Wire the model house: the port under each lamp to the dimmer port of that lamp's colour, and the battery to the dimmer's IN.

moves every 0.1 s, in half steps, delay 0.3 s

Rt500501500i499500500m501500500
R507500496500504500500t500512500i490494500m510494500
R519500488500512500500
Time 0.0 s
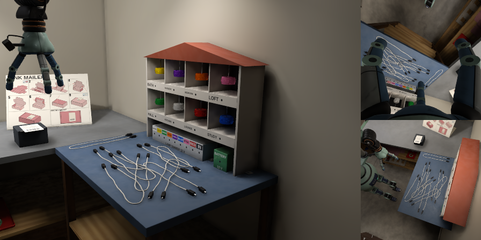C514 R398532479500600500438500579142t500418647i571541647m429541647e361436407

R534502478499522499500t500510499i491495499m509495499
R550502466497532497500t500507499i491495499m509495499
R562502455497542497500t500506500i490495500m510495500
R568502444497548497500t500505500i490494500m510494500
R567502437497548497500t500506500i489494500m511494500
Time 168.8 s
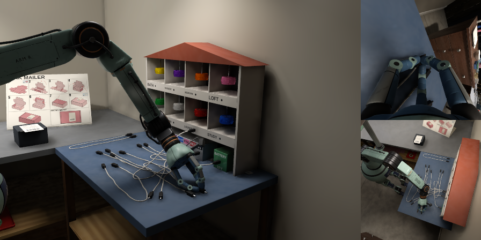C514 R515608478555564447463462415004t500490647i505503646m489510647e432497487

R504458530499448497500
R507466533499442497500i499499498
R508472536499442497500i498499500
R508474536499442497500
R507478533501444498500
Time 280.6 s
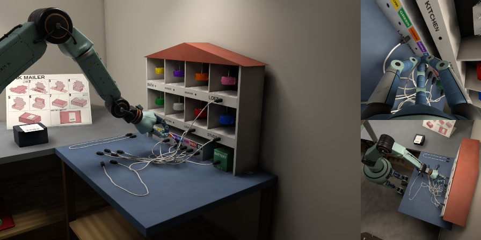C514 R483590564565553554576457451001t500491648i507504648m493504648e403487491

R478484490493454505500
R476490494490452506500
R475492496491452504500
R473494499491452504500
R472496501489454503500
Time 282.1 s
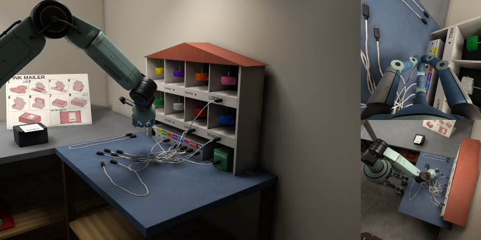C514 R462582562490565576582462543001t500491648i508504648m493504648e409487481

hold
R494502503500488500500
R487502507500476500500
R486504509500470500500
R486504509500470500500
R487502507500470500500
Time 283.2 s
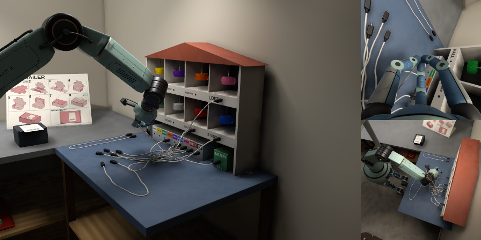C514 R457582565463565567560462570001t500491648i508504648m493504648e416496485

R487504507500468500500
R486502509500470500500
R484504509500474500500
R481504510500482500500
R487502507500492500500
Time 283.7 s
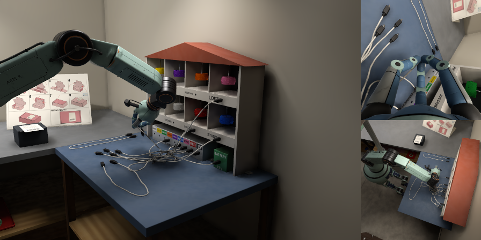C514 R453583566445564553537461585001t500491648i508504648m493504648e421507490

hold
hold
R500500500
hold
hold
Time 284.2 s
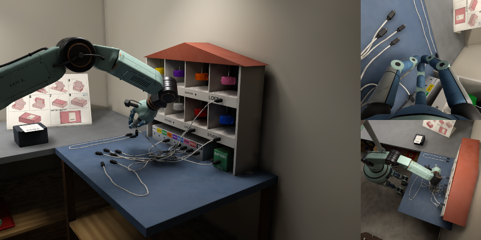C514 R450584567441565548529462588001t500491648i508504648m493504648e421510492

hold
hold
R500516500
R502532501
R504540502
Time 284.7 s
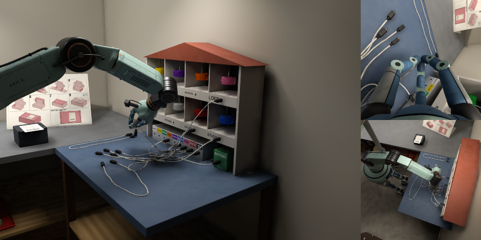C514 R450584567441565548529461588001t500491648i508504648m493504648e421510492

R504542500
R506542497500502500500
R511540492500506500500
R515538490500512500500
R517538486500516500500
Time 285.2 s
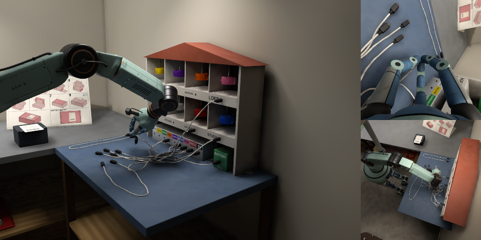C514 R451594567441564548530462587001t500491648i508504648m493504648e423516493

R518534484500518500500
R521532482500518500500
R519530481500516500500
R516526484500512500500
R509514491
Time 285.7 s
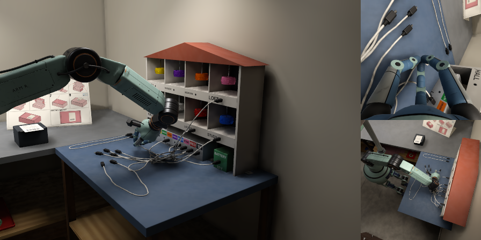C514 R456604564448564556542462582001t500491648i508504648m493504648e425517490

R504504497
hold
hold
hold
Rt500512494i485492491m514492491
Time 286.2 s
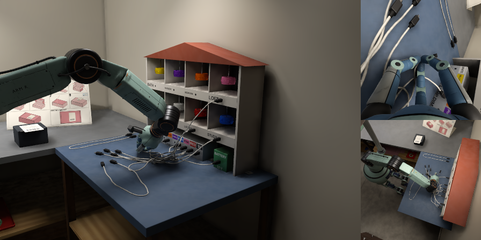C514 R458607561451564559546462580001t500491648i508504648m493504648e426518489

Rt500503497i494497495m505497495
Rt500493499i505503498m494503498
Rt500490499i509506499m491505499
Rt500490499i510506499m490506499
Rt500495500m493504500
Ri503502500m497502500
hold
Rm501500500
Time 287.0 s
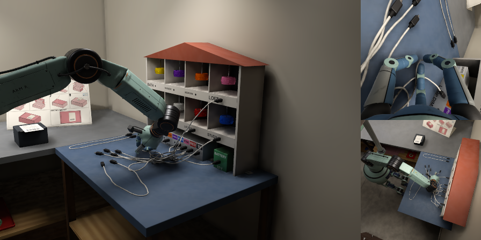C514 R458607561451564559546462580020t500481646i515509646m485509646e426518489

Ri499500500
hold
hold
R500492500
R500478500
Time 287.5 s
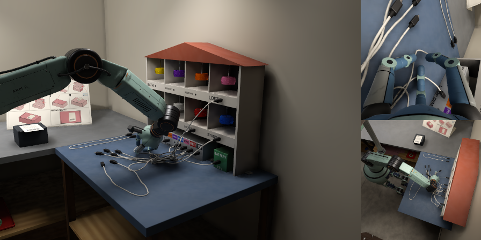C514 R458607561451564559546462580023t500481647i517510646m484510646e426518489

R501470498
R501470498
R500478500
hold
hold
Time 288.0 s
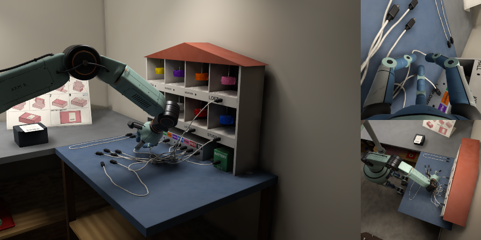C514 R459602561451564559546462580022t500481647i516510646m484510646e425514488

hold
hold
hold
R501500507500516500500
R502500513500532500500
R501498512500538500500
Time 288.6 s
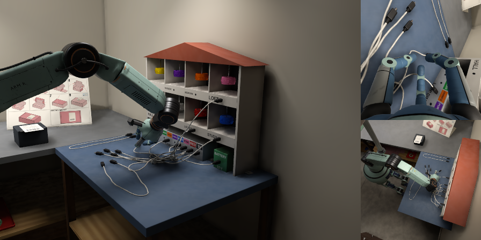C514 R459601562452564560547462579022t500481647i516510646m484510646e425514488

R499500511500536500500
R499500511501536498500
R499500511501536498500
R500498513500534500500
R500500516500528500500
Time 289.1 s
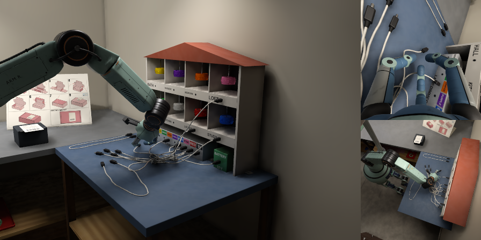C514 R459601565475564573571461559022t500481647i516510646m484510646e420503487

R501502510500518500500
hold
hold
hold
hold
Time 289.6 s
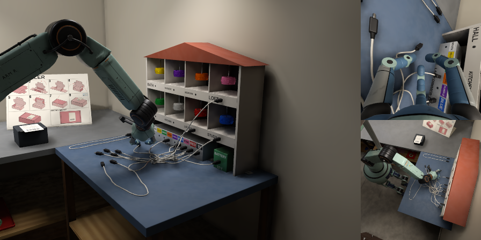C514 R460601568488564576580461545022t500481647i516510646m484510646e416498487

R489498517494508499500
R480496532488518501500
R477498542487522500500
R478504540489522499500
R484518530491514500500
R492528519491506500500
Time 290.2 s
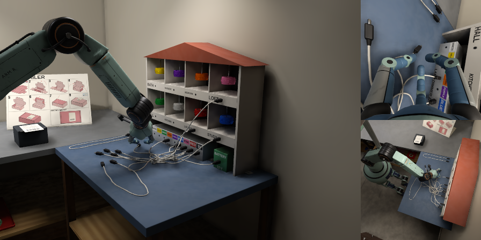C514 R457600572494568573584464541022t500481647i516510646m484510646e411495490

R499530511489500499500
R499524506489500499500
R499512502493500501500
R500504500
hold
